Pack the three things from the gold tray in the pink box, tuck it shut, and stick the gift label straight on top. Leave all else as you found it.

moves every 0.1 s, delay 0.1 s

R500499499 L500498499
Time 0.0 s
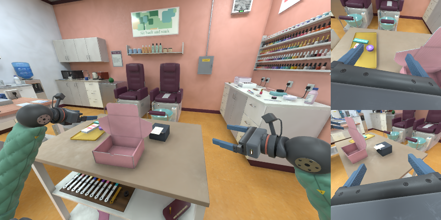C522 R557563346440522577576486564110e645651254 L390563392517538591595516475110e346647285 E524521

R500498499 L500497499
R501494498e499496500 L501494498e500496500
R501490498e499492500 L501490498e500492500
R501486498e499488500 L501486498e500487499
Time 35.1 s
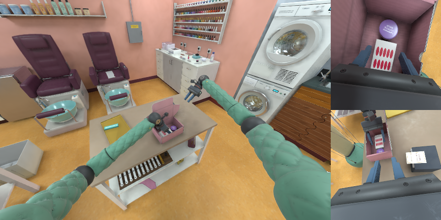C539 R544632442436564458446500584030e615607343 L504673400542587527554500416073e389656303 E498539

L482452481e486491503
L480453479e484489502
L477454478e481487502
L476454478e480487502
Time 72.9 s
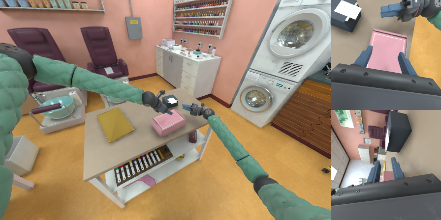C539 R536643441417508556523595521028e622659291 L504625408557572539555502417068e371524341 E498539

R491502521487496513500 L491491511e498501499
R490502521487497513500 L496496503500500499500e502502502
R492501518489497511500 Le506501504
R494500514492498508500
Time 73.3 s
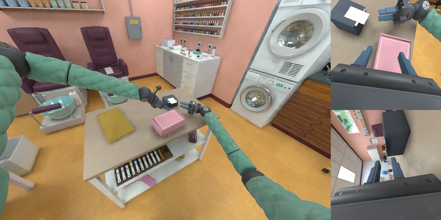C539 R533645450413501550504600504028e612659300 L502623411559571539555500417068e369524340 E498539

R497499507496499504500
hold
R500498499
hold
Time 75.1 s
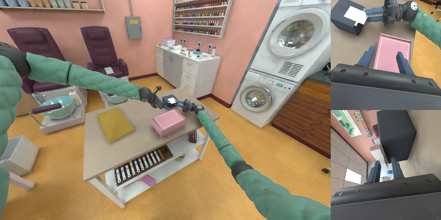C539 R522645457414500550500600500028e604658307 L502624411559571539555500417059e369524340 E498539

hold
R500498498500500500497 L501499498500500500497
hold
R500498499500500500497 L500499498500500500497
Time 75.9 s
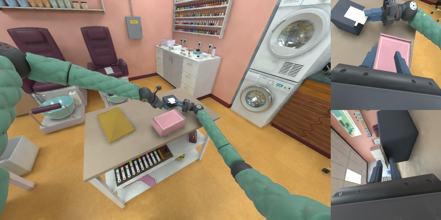C539 R522645457414500550500600500019e604658308 L502623411559571539555500417047e369525340 E498539

hold
R500498499500500500497 L500499498500500500497
hold
R500498499500500500497 L500500498500500500497
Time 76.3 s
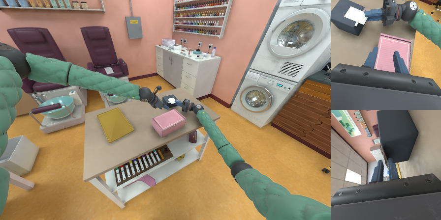C539 R522645457414500550500600500013e604658308 L502623411559571539555500417041e369525340 E498539

hold
R500499499500501500497 L501499498500500500497
hold
R500498499500500500497 L500499498500500500497
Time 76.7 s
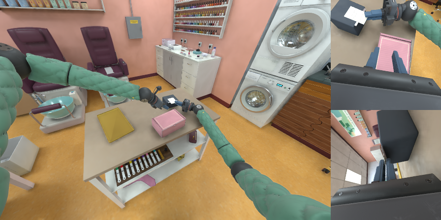C539 R522645457414500551500600500005e604658307 L502624411559571539555500417035e369525340 E498539

hold
R500499499 L500499498500500500497
hold
L500499498500500500497
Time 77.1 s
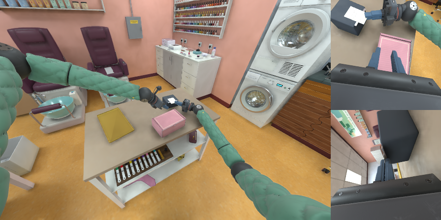C539 R522645457414500551500600500000e604658307 L502623411559571539555500417029e369525340 E498539

hold
L500499499500500500497
hold
L501499498500500500497
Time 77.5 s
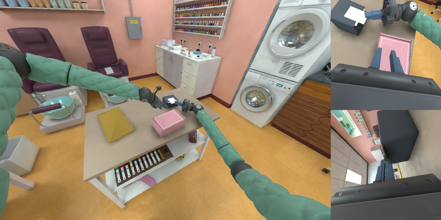C539 R522645457414500551500600500000e604658307 L502624411559571539555500417023e369525340 E498539

hold
L500499498500500500497
hold
L500499498500500500497
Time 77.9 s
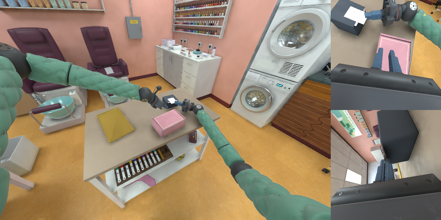C539 R522645457414500551500600500000e604658307 L502624411559571539555500417017e369525340 E498539

hold
L501499498500500500497
hold
L500499498500500500497
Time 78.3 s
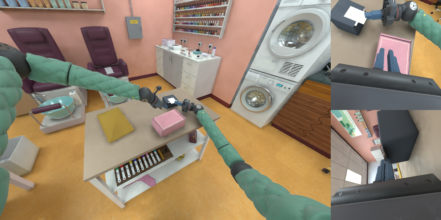C539 R522645457414500551500600500000e604658308 L502623411559571539555500417011e369525340 E498539

hold
R500498498 L500499498500500500497
R503492492e499501499
R506485485
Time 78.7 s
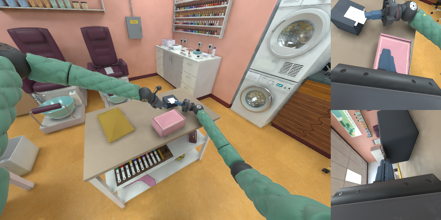C539 R522645457414500551500600500000e604658307 L502624411559571539555500417000e369525340 E498539

R509480478
R510479477
R508481471500499500500
R507483465499498499500
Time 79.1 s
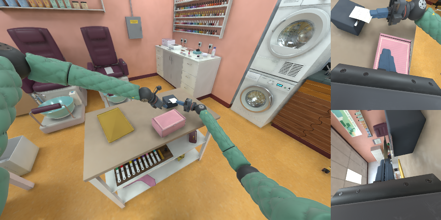C539 R525637448414500551500600500000e614658300 L502623411559571539555500417000e369525340 E498539

R504488458497497498500 L500500499
R502491452496496498500
R501495449495495498500e526497478
R499496448495494497500
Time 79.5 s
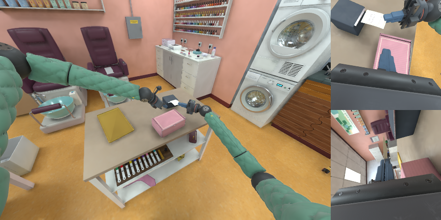C539 R527633430412505547503600495000e629656290 L502624411559571539555500417000e369525340 E498539

R494498448494493497500
R487498450494493497500
R479498454495494497500
R473498459496495497500
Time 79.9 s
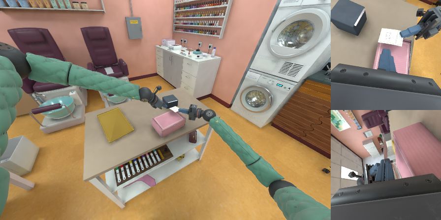C539 R523632408409513538508599487000e640652282 L502623411559571539555500417000e369525341 E498539

R473498469497497498500
R475498478497497499500e493503504
R485499488
hold
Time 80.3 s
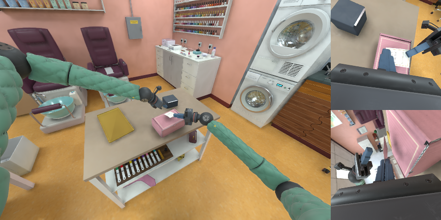C539 R513633397407517533511598482000e640651282 L502624412559571539555500417000e369525341 E498539

hold
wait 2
R499498499
R498498499
hold
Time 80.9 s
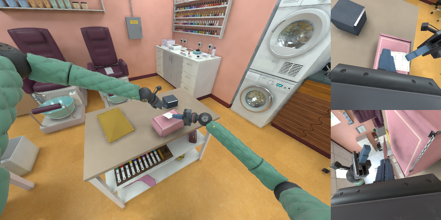C539 R513633396407517533511598482000e640651282 L502624412559571539555500417000e369525341 E498539

hold
hold
R499503499 L501510496e506510506
R499508499 L503522493e504524508
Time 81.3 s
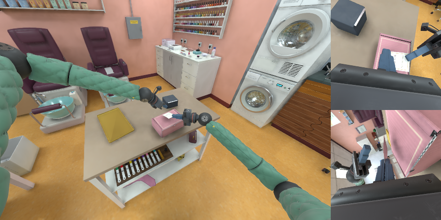C539 R512633397407517533511598482000e640652282 L502625411559571539555500417000e369526341 E498539

R499511499 L503530492e501534508
R500511500 L503531492e503534508
R500511499501499499500 L503526493e504529507
R500509499 L502519495501500500500e503523505
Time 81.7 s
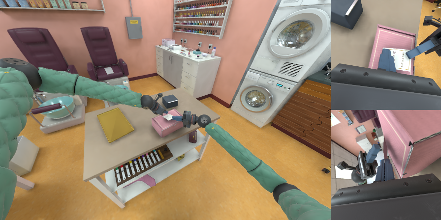C539 R512639396407517533512598483000e639653280 L504638408559571539555500417000e368540343 E498539

R499505499 L500514497e503516504
R499500499500500500512 L499510498e505510504
R500496499 L499505499e506505504
R500494499 L499504499e507501504
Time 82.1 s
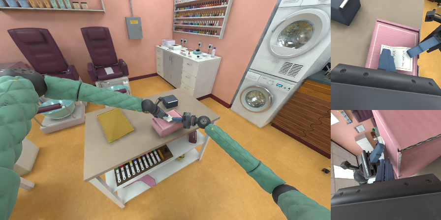C539 R512640397407517532512598483012e638654280 L504642408559570539555501417000e368545343 E498539

hold
R500498499
R507497497
R514496494
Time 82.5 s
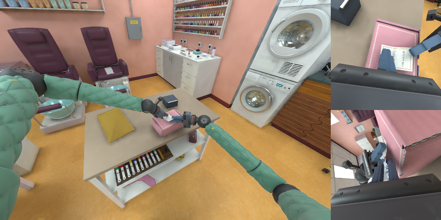C539 R514639396407517532512598483012e640653280 L504642408559570539555500417000e368545344 E498539

R517495493
R519495493500500500504
R524495498
R529495504500500500511 L500503498
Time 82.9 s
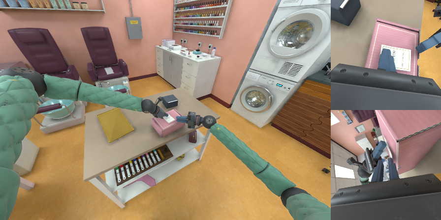C539 R523637395407517533512598483016e645651275 L504642409559570540555501417000e368545344 E498539

R533495510 L501497496
R536494515500500500505 L504492491
R531494513 L509493485
R523495509 L510499482
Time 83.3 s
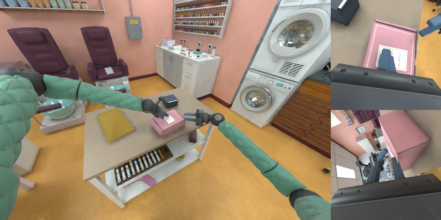C539 R537635400407517532512598483030e649647273 L506640405559571539555501417000e367545343 E498539

R513496505 L506506486e505512504
L501508495e506508504
L500505498e506504504
Le506502504
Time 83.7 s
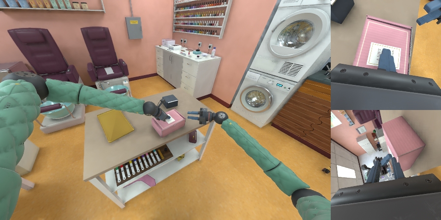C539 R541635401407517532512598483030e650647274 L508642402559570540555501417000e367549344 E498539

L502497496
L504492492
L508493486
L509500482e506507504
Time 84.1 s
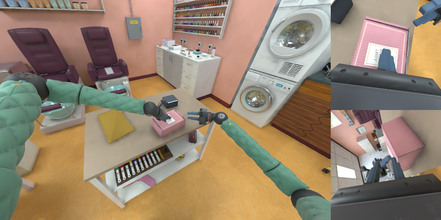C539 R541636401407517532512598483030e650647273 L510641399559571539555500417000e367550343 E498539

L507506487
L502508494
L499505499
L499504499
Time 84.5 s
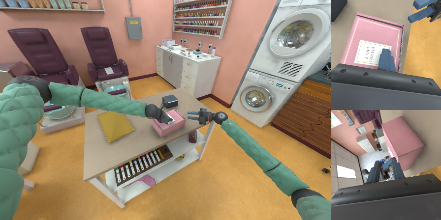C539 R541635401407517532512598483030e650647273 L512643396559570540555501417000e367553344 E498539

hold
hold
hold
R505493503500500500511 L499494499
R511488507500500500529 L496483498499500500526e503481501
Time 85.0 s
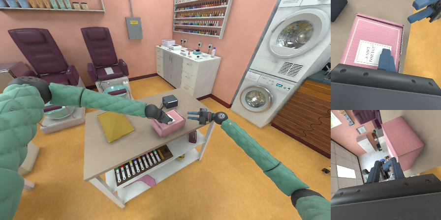C539 R541635402407517532512598483030e650646274 L512643397559570540555501417000e367553344 E498539

R516482510e500496510 L488471492e493474494
R519478511501500500523e500495512 L479466485500500500540e483472487
R516480509e500495512 L474467481500500500539e479473483
R512484508e499495511 L474468481500500500533e479474482
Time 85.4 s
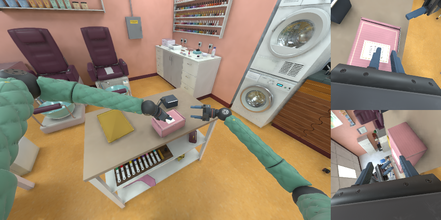C539 R548628406407516532511598483070e652643276 L505631392559570539555500417047e359541337 E498539

R507492504e498498508 L478475484e483478484
Re497501506 L484482489e489484489
R500499500 L491490494e496491495
Le501496500
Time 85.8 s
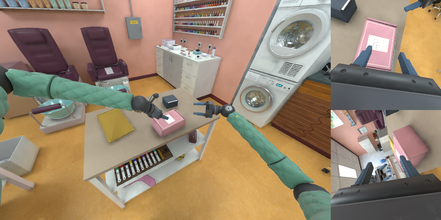C539 R551625408407516532512598483070e653642277 L497621387559571539555500417070e353534331 E498539

hold
hold
hold
hold
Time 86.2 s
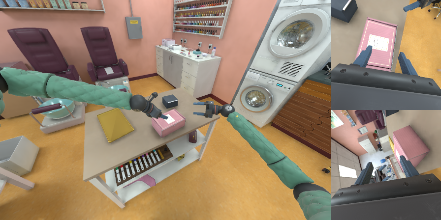C539 R551625408407516532511598483070e653642277 L497621387559571539555500417070e353534331 E498539

L499498498
L498498499
hold
hold
hold
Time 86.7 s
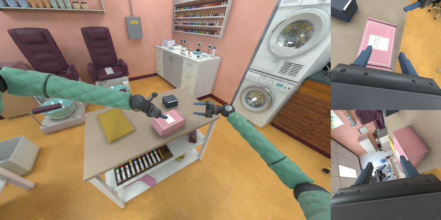C539 R551625408407516532511598483070e653642277 L497621387559571539555500417070e352534331 E498539

hold
hold
hold
hold
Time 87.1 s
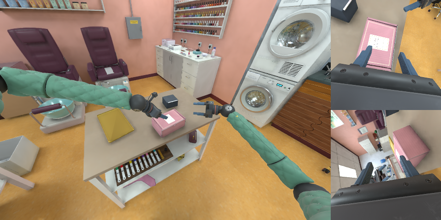C539 R551625408407516532511598483070e653642277 L497621387559571539555500417070e352534331 E498539

hold
hold
hold
hold
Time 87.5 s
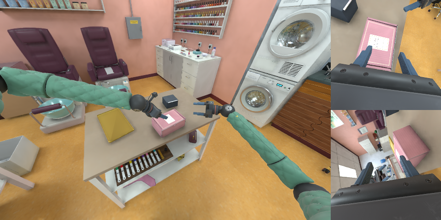C539 R551625408407516532511598483070e653642277 L497621387559571539555500417070e352534331 E498539

done
